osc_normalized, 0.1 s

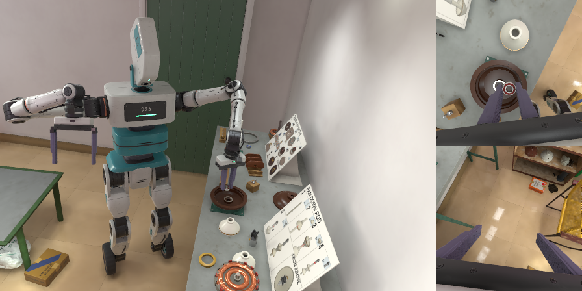R 424 -348 320, 39 -12 -91, -34 -94 -3, 128. L 521 283 132, 0 0 -100, 0 -100 0, 30. Base. Camera 1568 -385 1024, -76 43 -48, 44 89 11

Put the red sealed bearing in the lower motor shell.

[0.000, 0.000, 0.000, 0.000, 0.000, 0.000, -1.00, -0.039, 0.059, -0.096, 0.000, 0.000, 0.000, 0.69, 0.000, 0.000, 0.000]
